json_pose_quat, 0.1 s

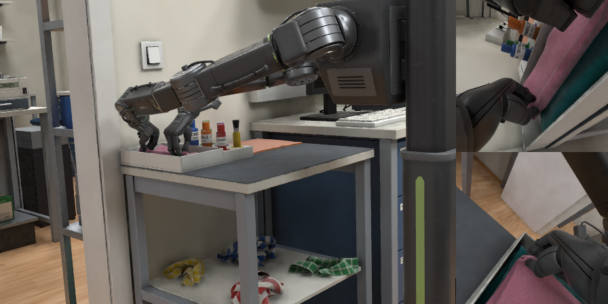R 550 193 839, 0 -8 -100, -1 100 -8, 0, tips 14 38 102, 20 49 104, 6 49 104, -8 36 47, -18 35 43. L 719 195 840, 49 -1 -87, -12 99 -8, 0, tips 13 -38 102, 19 -49 105, 5 -47 104, -9 -36 47, -18 -35 43. Base. Camera -671 1260 1095, 69 -71 -15, -72 -69 -5
{"right": {"position": [0.550, 0.193, 0.839], "rotation": [0.000, -0.003, 0.999, -0.038], "gripper": 0.000, "thumb": [0.014, 0.038, 0.102], "index": [0.020, 0.049, 0.104], "middle": [0.006, 0.049, 0.104], "ring": [-0.008, 0.036, 0.047], "little": [-0.018, 0.035, 0.043]}, "left": {"position": [0.719, 0.195, 0.840], "rotation": [0.252, -0.069, 0.965, -0.022], "gripper": 0.000, "thumb": [0.013, -0.038, 0.102], "index": [0.019, -0.049, 0.105], "middle": [0.005, -0.047, 0.104], "ring": [-0.009, -0.036, 0.047], "little": [-0.018, -0.035, 0.043]}, "base": [0.000, 0.000, 0.000]}

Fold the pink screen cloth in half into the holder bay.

{"right": {"position": [0.550, 0.189, 0.846], "rotation": [-0.003, -0.003, 0.999, -0.035], "thumb": [0.019, 0.071, 0.077], "index": [0.016, 0.029, 0.095], "middle": [0.004, 0.030, 0.093], "ring": [-0.009, 0.036, 0.047], "little": [-0.018, 0.034, 0.043]}, "left": {"position": [0.719, 0.191, 0.848], "rotation": [0.251, -0.075, 0.964, -0.034], "thumb": [0.019, -0.072, 0.077], "index": [0.016, -0.028, 0.094], "middle": [0.004, -0.028, 0.093], "ring": [-0.009, -0.035, 0.047], "little": [-0.018, -0.034, 0.043]}}
